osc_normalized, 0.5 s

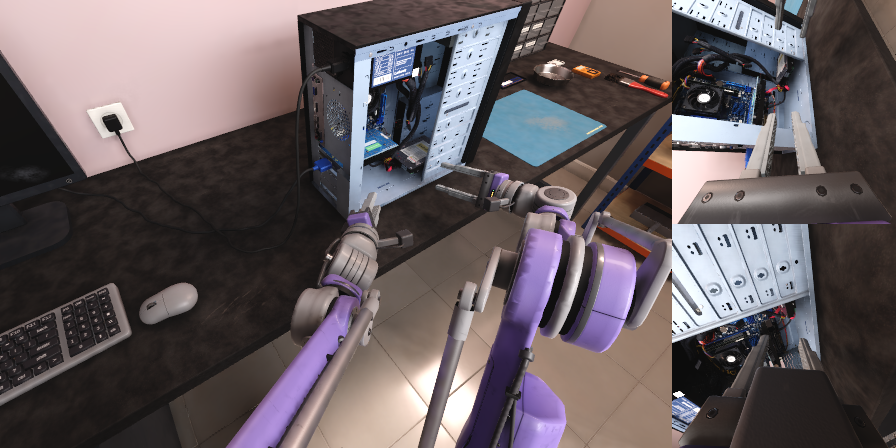R 405 -611 957, 95 20 -23, -28 33 -90, 44. L 420 -406 966, 63 -73 -26, -45 -7 -89, 22. Camera 28 -44 1474, 56 -38 -74, -56 -83 0

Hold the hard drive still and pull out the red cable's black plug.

[0.169, -0.054, -0.137, -0.398, -0.092, 0.022, -0.10, 0.362, -0.597, -0.210, 0.290, -0.408, -0.034, 0.46]
